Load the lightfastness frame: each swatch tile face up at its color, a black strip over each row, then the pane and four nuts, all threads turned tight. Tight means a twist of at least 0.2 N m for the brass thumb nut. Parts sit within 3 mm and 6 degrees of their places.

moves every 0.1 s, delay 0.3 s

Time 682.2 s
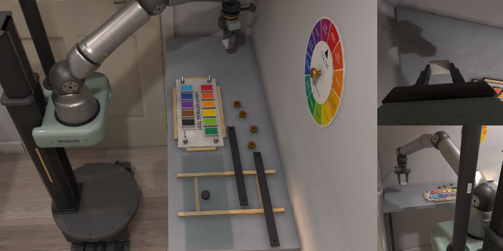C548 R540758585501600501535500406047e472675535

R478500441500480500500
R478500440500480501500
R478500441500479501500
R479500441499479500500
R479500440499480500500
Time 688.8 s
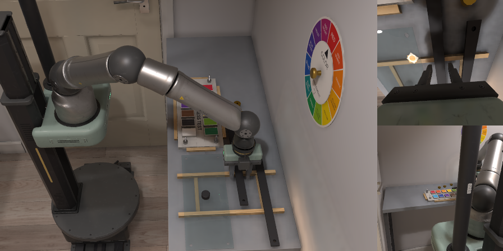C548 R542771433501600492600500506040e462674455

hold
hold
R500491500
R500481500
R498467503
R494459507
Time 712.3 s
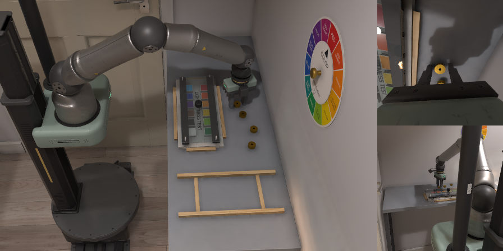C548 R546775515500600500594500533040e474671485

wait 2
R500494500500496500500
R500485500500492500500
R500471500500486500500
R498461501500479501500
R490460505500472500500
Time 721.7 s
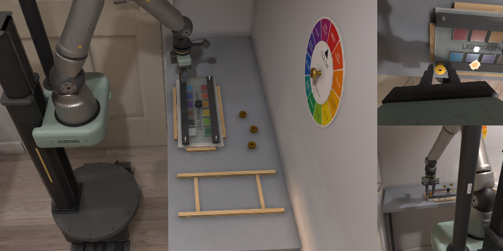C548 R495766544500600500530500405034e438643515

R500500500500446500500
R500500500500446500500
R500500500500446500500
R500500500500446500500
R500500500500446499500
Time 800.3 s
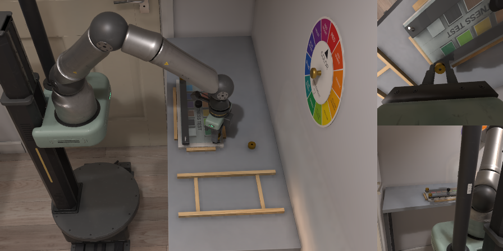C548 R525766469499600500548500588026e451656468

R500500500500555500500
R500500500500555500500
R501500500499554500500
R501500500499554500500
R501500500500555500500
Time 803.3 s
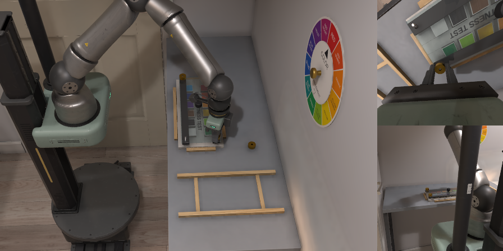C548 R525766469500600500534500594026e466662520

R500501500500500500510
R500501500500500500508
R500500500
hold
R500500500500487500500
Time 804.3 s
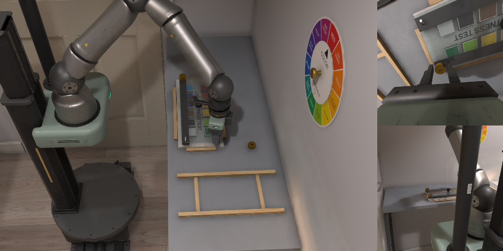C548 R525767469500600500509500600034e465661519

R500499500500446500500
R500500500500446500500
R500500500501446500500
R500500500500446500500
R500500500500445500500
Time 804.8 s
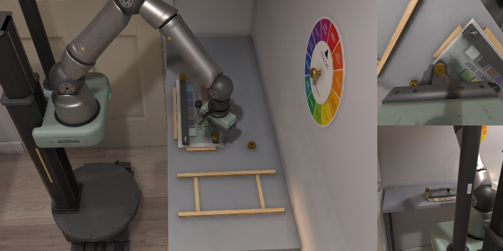C548 R525767469500600499419500558034e461657509

R500500500500445501500
R500500499500446500500
R500500500500446500500
R500500500500446500500
R500500500500446500500
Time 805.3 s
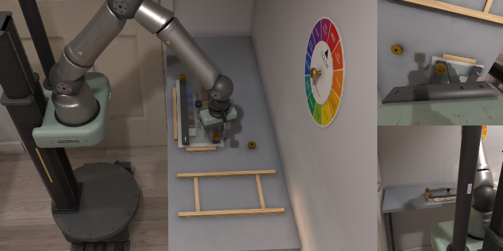C548 R525767469500600500409500458034e459654499

R500500500500446500500
R500500500500446500500
R500500500500446500500
R500500500500446500500
R500500500500446501500
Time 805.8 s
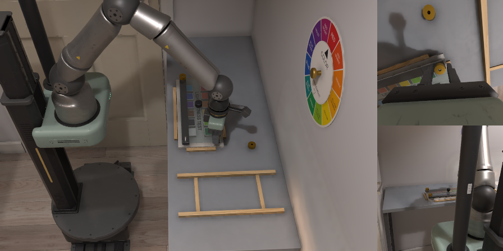C548 R525767469500600500491500400034e456653491

R500500500500446501500
R500500500500446500500
R500500500500446499500
R500500500500446500500
R500500500500446500500
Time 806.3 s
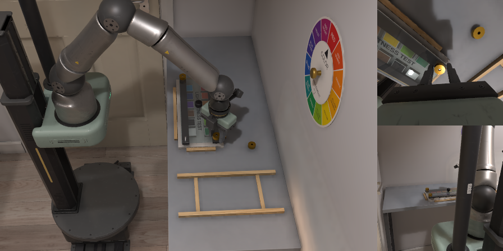C548 R525766469500600500581500442034e454653482

R500500500500445500500
R499500500500445500500
R500501500500446500500
R500500500500446500500
R500500500500459500481
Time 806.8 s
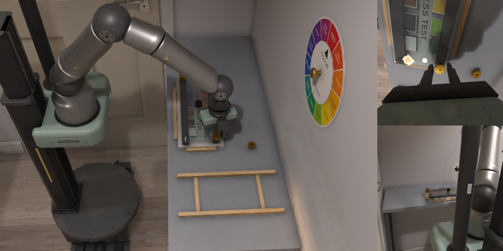C548 R525766469500600500591500542034e452655474

R500500500501481500500
hold
R500500500500500500500
R500500500500513500500
R500500500500535500500
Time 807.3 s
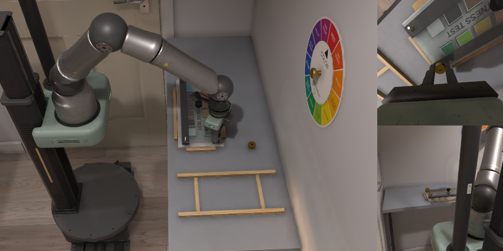C548 R525767469500600500543500590026e450657466

R500500500500551500500
R500500500500555500500
R500500500500555500500
R500500500500555500500
R500500501500555501500
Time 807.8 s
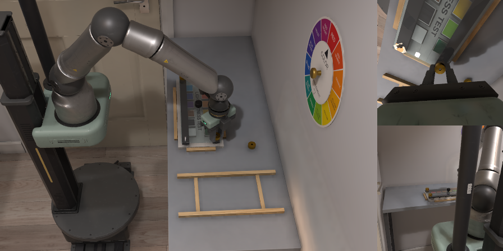C548 R525767469500600500585500553026e451655470

R501500501500555501500
R501500500500555500500
R501500500500555500500
R501500500500556500500
R501500500500556500500
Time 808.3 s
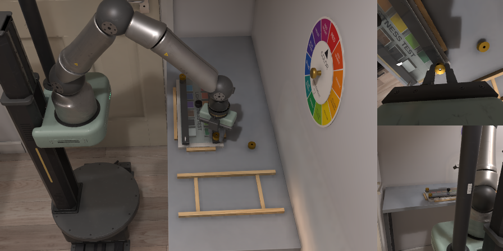C548 R525767469500600500588500452024e453654480

R501500500500555500500
R501500500500555500500
R501500500500555500500
R501500500500555500500
R501500500500555500500
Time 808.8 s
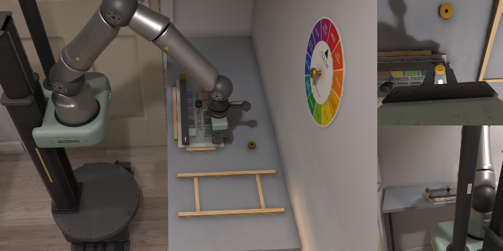C548 R525767469500600500500500400024e455653488

R501500499500555500500
R501500499500555500500
R501500499500555500500
R501500499500555500500
R500500499500555500500
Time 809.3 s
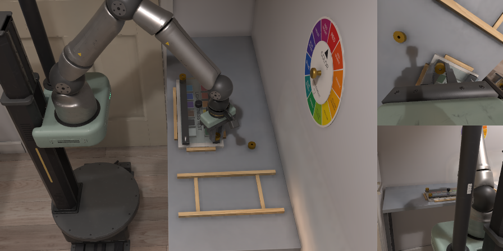C548 R525767469500600500418500443024e458654497

R500500499500556500500
R500500499500556500500
R500500499500555501500
R500501499500555501500
R500501499500555500500
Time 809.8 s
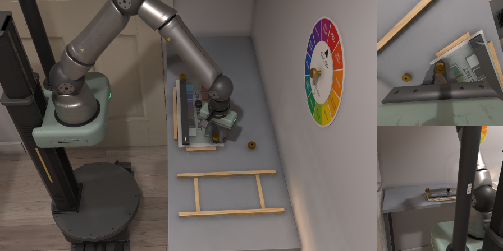C548 R525767469500600500410500544024e461656506

R500501499500555500500
R500501500500555500500
R500501500500555500500
R500500500500543500500
R500500500500520501500
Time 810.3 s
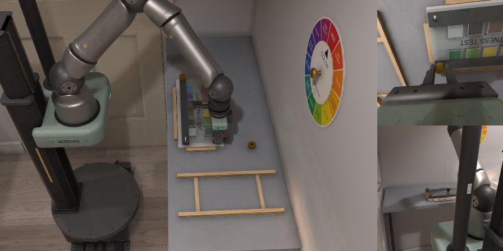C548 R525767469500600500505500600024e464660516

hold
R500500500500501500500
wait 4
R500500500500501500500
hold
hold
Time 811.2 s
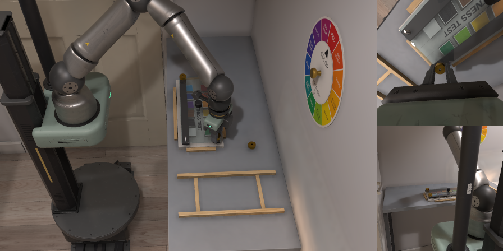C548 R525767469500600500551500586024e466663521

R500500500500501500516
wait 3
R500499500500497500500
R500497500500492500500
R500493500500483500500
R500488500500471500500
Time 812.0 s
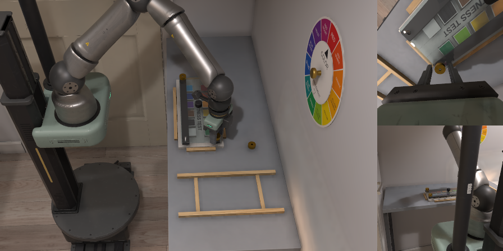C548 R525767469500600500552500585040e466663521

R503485500500461500500
R507485499500454500500
R512488498500450500500
R517493498500449500500
R522497498500449500500
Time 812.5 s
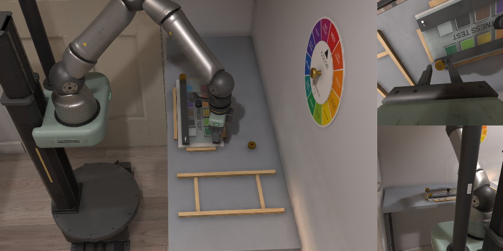C548 R525762469500600500511500599040e463659517

R524499497500449500500
R524500497500449500500
R525500498500449500500
R525500498501448500500
R525500497501448500500
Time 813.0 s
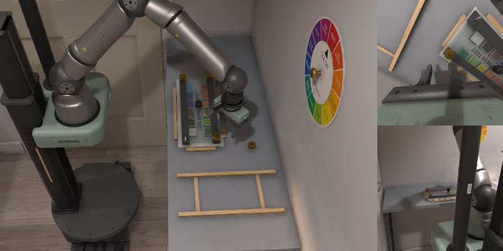C548 R534758468500600500431500572040e465659508

R523503497500449499500
R522506498500449499500
R518510498500450500500
R513515498500454500500
R508517499500460500500
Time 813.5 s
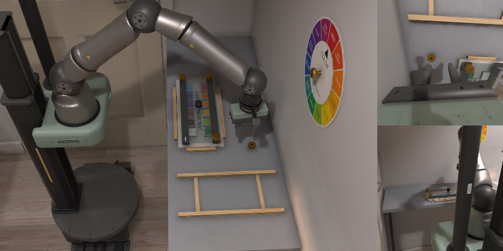C548 R549759467500600500404500472040e471666498

R504518500500468500500
R501516500500478500500
R500510500500487499500
R500505500500493499500
R500502500500497500500
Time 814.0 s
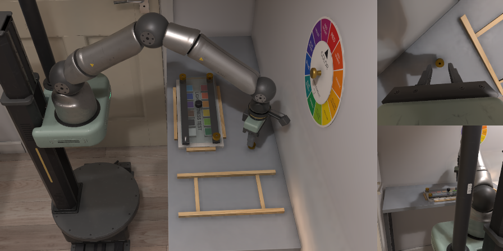C548 R556767466500600500455500411040e476673490

hold
hold
hold
hold
R499506500
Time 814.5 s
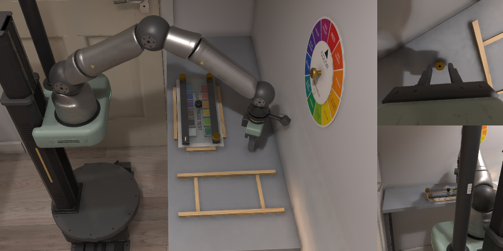C548 R556770466500600500468500405040e476674489

R499512501
R500513501
R500509501
R500505500
hold
hold
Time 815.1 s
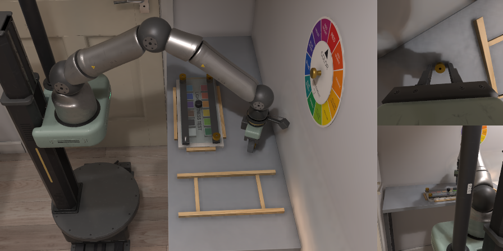C548 R556774466500600500468500405040e477675489

R500499500500500500474
hold
R500500500
hold
hold
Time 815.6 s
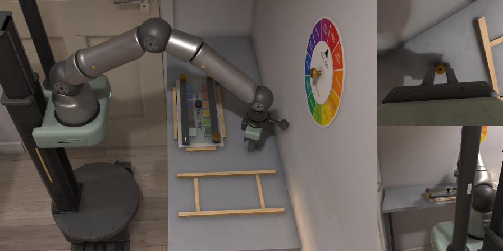C548 R556775466500600500468500405025e478676489

hold
R500495500500495500500
R500488500500488500500
R500476500500479500500
R499467500500469500500
R494462500500458500500
R487465500500451500500
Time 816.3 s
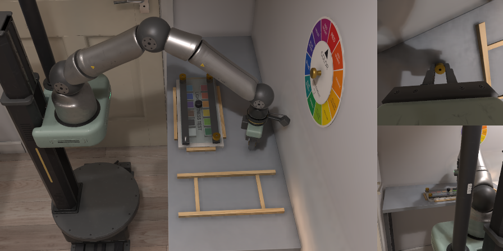C548 R555771467500600500480500402024e477675488

R477476501500448500500e477476493
R469488501500446500500e474475493
R464496501500446500500
R461499501500446501500
R460500502500446501500
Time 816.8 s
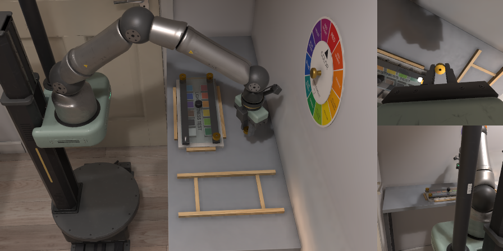C548 R548755467501600500563500422024e467664484

R461500501500446500500
R461500501500446500500
R461500501500446500500
R460499501500446501500
R461499501500447501500
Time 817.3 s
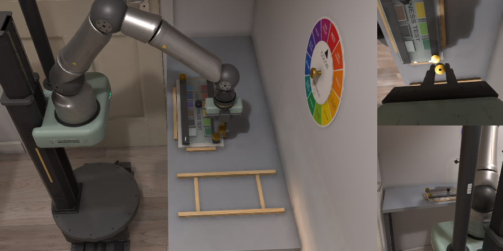C548 R526754467500600500599500515024e450651479

R464500501500451500500
R468501501501456500500
R475507501501465501500e482496490
R482513501500475501500e487504473
R491515500500486500500e494508470
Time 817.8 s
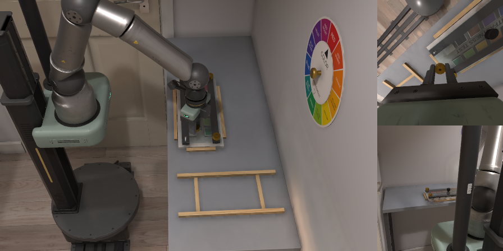C548 R507754468500600500549500587024e433643477

R497513499e500508479
R500508500e502505490
Re501502497
hold
hold
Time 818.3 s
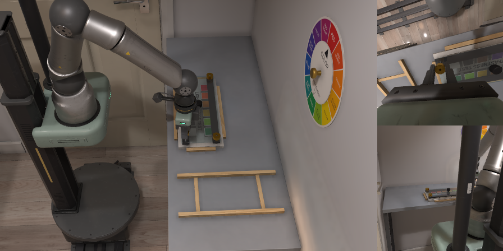C548 R498761468500600500511500599024e428645467

hold
R501503500
R501507500e503505492
R501509500e503506489
R500509500e503506490
R500508500e503505491
R500507500e502505492
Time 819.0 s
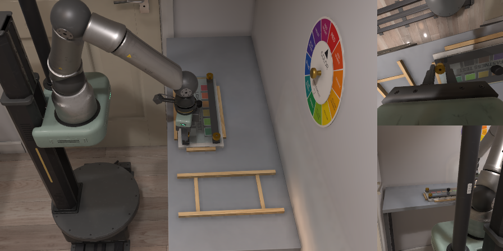C548 R499762468500600500511500599024e429646465

Re501503495
R500502500
hold
hold
R500502500500524500500
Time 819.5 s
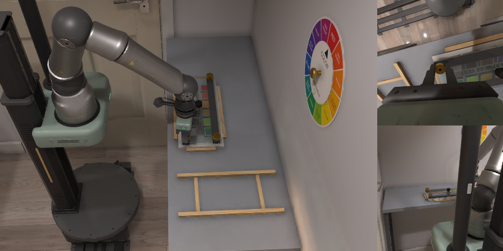C548 R499766468500600500511500599024e430649460

R500502500500547500500
R500501500500555500500
R500501500500556500500
R500501500500556500500
R500501500500556500500
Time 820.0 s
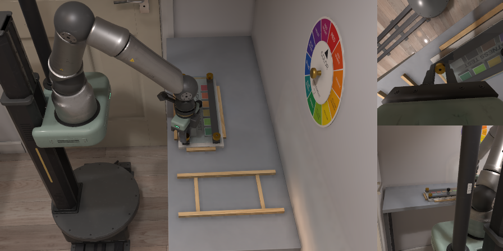C548 R499766468500600500554500584024e431647464

R500501500500556500500
R500500500500556500500
R500500500500556500500
R500500500500555500500
R500500500500555500500
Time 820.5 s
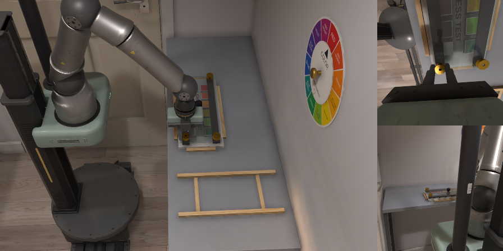C548 R499766468500600500600500493024e433644474

R500500500500556500500
R500500500500556500500
R500500500500555500500
R500500500500555500500
R500500500500555500500
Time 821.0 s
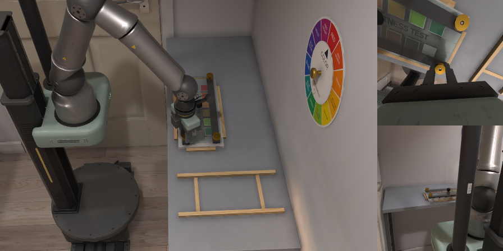C548 R499766468500600500542500409024e436643481

R500501500500555500500
R500501500500556500500
R500501500500556500500e503500507
R500501500500555500500
R500501500500555500500
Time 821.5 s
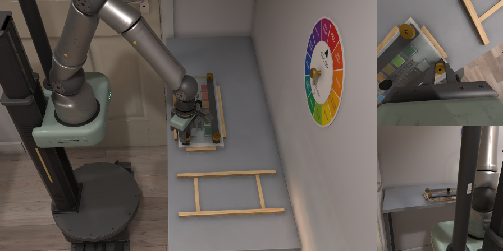C548 R499766468500600500441500419024e438643488

R500501500500555500500
R500501500500555500500
R500501500500555500500
R500501500500556500500
R500501500500556500500
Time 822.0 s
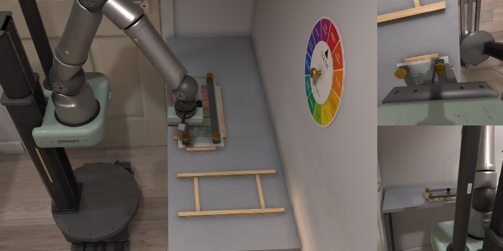C548 R499766468500600500401500513024e440643493

R500501500500555500500
R500501500500555500500
R500501500500556500500
R500501500500555500500e504502510
R500501500500550500500
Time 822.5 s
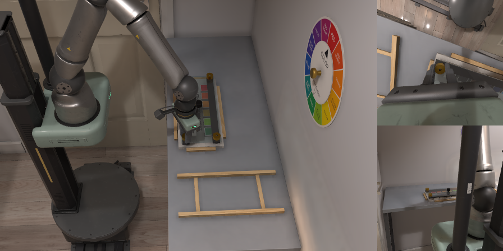C548 R499766468500600500454500589024e443644499

R500501500500545500500e511507524
R500501500500534500500e514510532
R500501500500517500500
hold
hold
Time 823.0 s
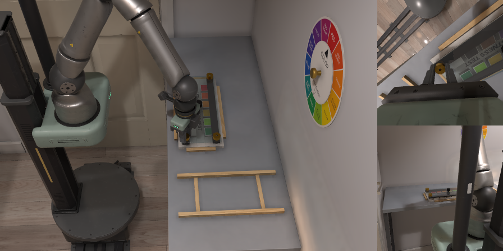C548 R499766468500600500554500584024e446645508

R500501500500500500510
hold
hold
hold
R500500500500497500500
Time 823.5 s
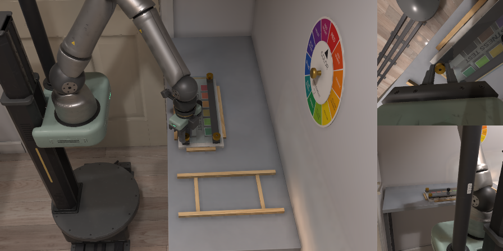C548 R499766468500600501562499578035e448647512

R500500500500478500500e501501502
R500499500500457500500
R500500500499448500500
R500500499500446500500
R500500500500446500500e492495481
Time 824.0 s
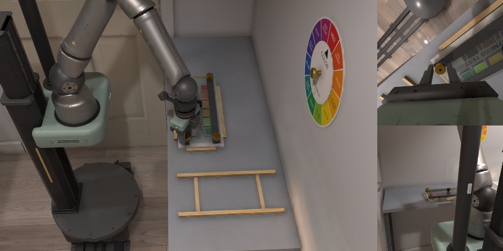C548 R499766468500600501542500591034e448647513

R500499500500446500500
R499499500500446500500
R501500500500445500500
R500500500500445500500
R500500500500446500500
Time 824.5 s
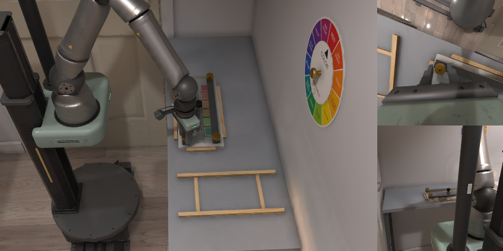C548 R499766468500600500443500582034e444645504

R500500500500446500500
R500500500500446500500
R500500500500446500500
R500500500500446500500
R500500500500446500500
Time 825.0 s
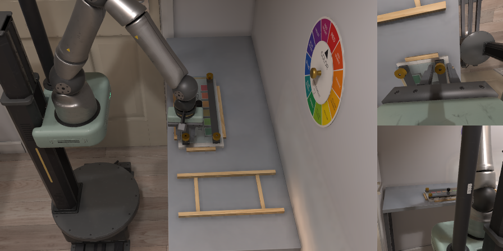C548 R499766468500600500400500491034e442643498

R500500500500446500500
R500500500500446500500
R500500500500446500500
R500500500500445500500
R500500500500445500500
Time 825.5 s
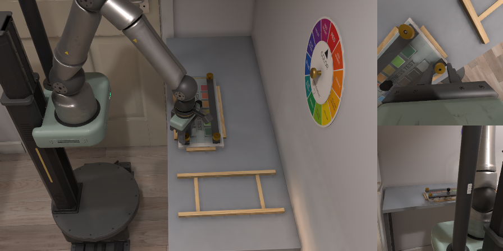C548 R499766468501600500457500410034e439643492

R500500500500446500500
R500500500500446500500
R500500500500446500500
R500500500500446500500
R500500500500446500500
